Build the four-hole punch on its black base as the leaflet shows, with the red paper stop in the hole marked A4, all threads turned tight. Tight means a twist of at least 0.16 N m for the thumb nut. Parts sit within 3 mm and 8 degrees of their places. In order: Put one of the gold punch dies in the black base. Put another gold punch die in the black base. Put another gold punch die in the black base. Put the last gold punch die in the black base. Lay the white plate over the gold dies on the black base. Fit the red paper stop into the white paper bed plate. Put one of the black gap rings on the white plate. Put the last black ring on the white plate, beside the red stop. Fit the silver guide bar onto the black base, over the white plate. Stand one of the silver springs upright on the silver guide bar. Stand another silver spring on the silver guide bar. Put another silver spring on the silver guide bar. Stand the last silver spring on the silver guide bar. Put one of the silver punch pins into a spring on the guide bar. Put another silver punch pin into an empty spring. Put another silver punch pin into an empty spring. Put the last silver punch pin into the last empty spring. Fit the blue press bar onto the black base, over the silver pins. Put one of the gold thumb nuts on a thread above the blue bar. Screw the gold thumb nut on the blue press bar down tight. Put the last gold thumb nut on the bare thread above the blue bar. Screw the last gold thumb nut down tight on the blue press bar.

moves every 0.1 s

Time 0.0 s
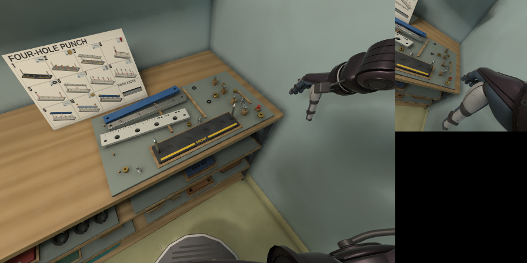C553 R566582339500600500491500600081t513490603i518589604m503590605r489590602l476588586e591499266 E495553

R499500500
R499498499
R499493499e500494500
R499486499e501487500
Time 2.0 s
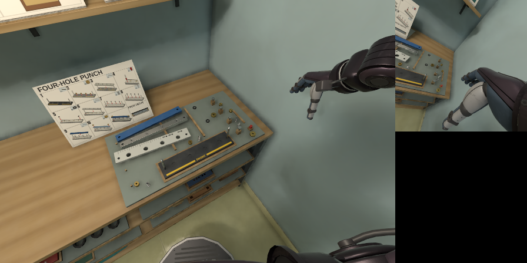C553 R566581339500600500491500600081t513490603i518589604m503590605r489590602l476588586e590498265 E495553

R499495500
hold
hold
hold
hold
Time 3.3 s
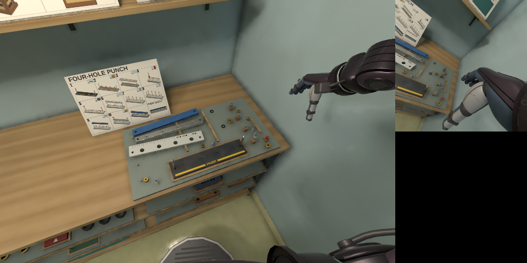C553 R566582339500600500491500600081t513490603i518589604m503590605r489590602l476588586e591499266 E495553

B511477572
B512475578
B513473581
B513473583
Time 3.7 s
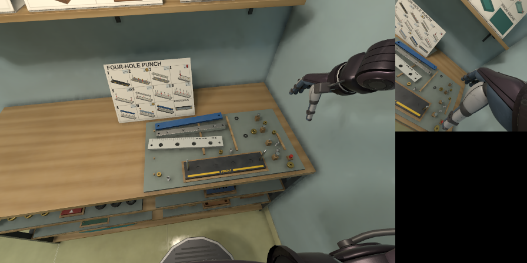C553 R566582339500600500491500600081t513490603i518589604m503590605r489590602l476588586e591499266 E495553

B513473583
B513473582
B513473580
B512475577
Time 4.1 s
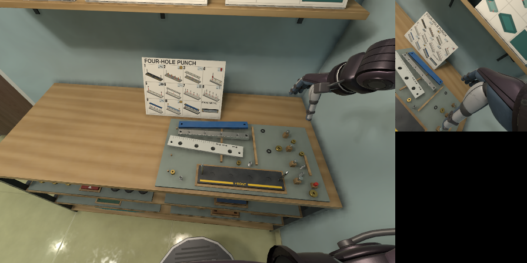C553 R566582339500600500491500600081t513490603i518589604m503590605r489590602l476588586e590499263 E495553

B512477572
B510479566
B509481557
B507484548
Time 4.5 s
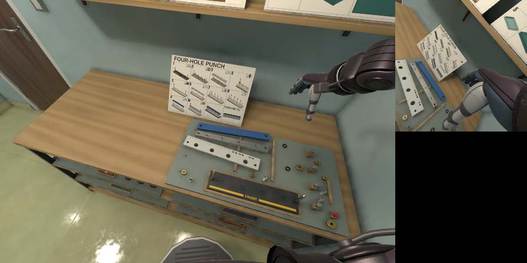C553 R566582339500600500491500600081t513490603i518589604m503590605r489590602l476588586e590499265 E495553

B506487538
B504491528
B502495517
hold
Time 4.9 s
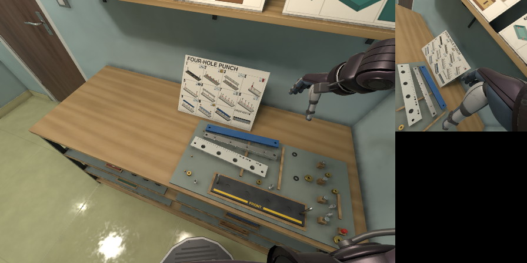C553 R566582339500600500491500600081t513490603i518589604m503590605r489590602l476588586e590499265 E495553

hold
hold
hold
hold
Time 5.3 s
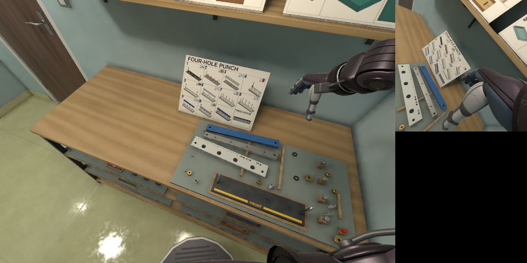C553 R566582339500600500491500600081t513490603i518589604m503590605r489590602l476588586e591499266 E495553

hold
hold
hold
E496501
E477504
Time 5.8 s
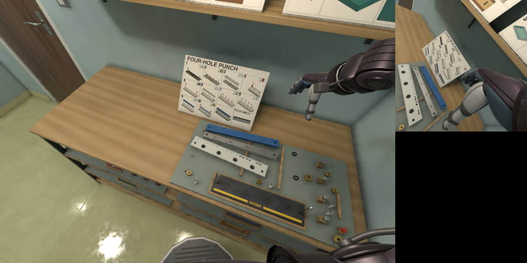C553 R566582339500600500491500600081t513490603i518589604m503590605r489590602l476588586e591499266 E495553

E446508
E411514
E385518
E374520
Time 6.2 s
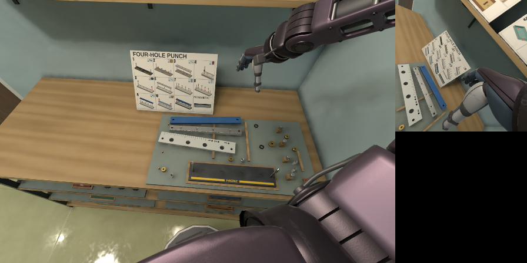C557 R524581358500600500456500590081t513490603i518589604m503590605r489590602l476588586e573498298 E474557

E382519
E407514
E443509
hold
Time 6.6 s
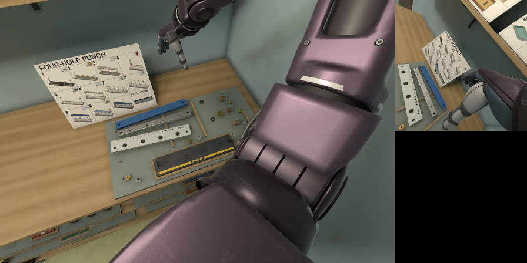C560 R478580360500600500427500568081t513490603i518589604m503590605r489590602l476588586e545497322 E454560

hold
hold
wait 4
R499500500
R498501503501499501500e505507504
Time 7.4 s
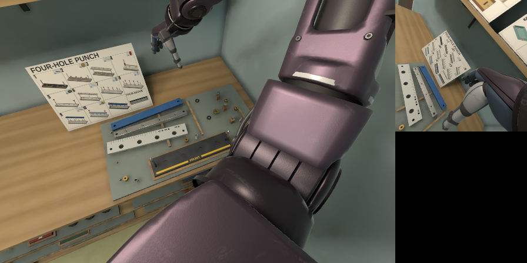C560 R474580360500600500425500566081t513490603i518589604m503590605r489590602l476588586e542497324 E452560

R497502507502498502500e510515508
R496504512503497503500e515524512
R497505517503496504500e518531514
R499506522504497505500e522539515
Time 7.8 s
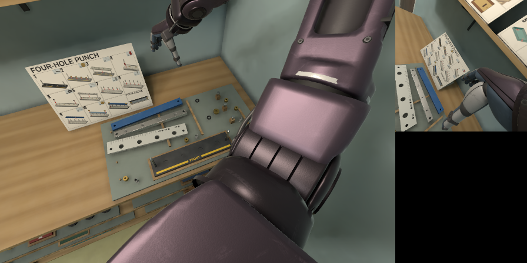C560 R473582364496600503423495563081t513490603i518589604m503590605r489590602l476588586e547505328 E452560

R502508527505498505500e525547515
R507512530506500505500e527553512
R515516534506501505500e527559508
R523522536505504504500e528566503
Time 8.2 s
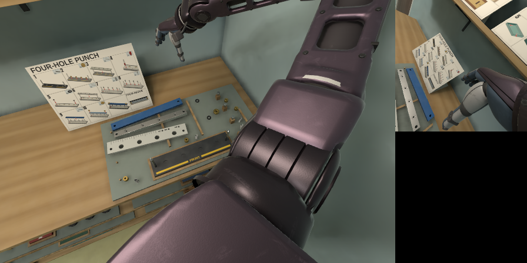C560 R475586376489599509422486562081t513490603i518589604m503590605r489590602l476588586e556524333 E452560

R533528536504506503500e527568497
R542535533502508501500e525570490
R549541528501510499500e521569485
R555549521499511498500e519567478
